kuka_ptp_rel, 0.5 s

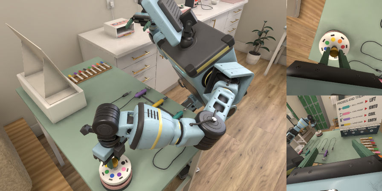R joints 6 69 93 144 -56 68 14, 303 -303 299, 73 62 -29, 64 -77 -5, 110. L joints 131 43 -80 63 -92 105 -33, 631 376 102, 1 -1 -100, -81 -58 0, 27. Torso joints 307. Base. Camera 667 742 685, -28 -72 -63, -93 37 0

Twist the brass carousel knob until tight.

R: PTP_REL {A1 -0.10, A2 0.10, A3 -0.14, A4 0.01, A5 -0.15, A6 -0.15, A7 0.02}
L: PTP_REL {A1 0.19, A2 -0.15, A3 -0.47, A4 -0.35, A5 0.10, A6 -0.08, A7 -58.45}
L: GRIP(0.2)
